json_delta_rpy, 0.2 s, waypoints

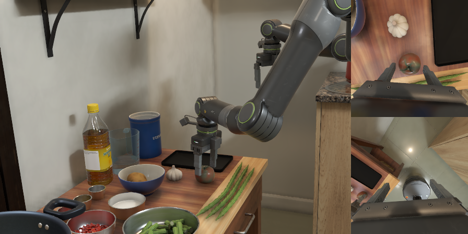R 594 80 1021, 0 0 -100, 0 -100 0, 110. L 403 454 812, 7 4 -100, 51 -86 0, 75. Camera -825 984 1351, 91 -32 -26, -35 -94 -5

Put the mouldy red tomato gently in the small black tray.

{"right": {"position": {"x": 0.0, "y": -0.1, "z": 0.0}, "rotation": {"roll": 0.1, "pitch": -0.1, "yaw": 0.0}}, "left": {"position": {"x": 1.7, "y": 0.7, "z": -19.6}, "rotation": {"roll": 0.1, "pitch": -0.1, "yaw": 0.0}, "grip": 0.66}}
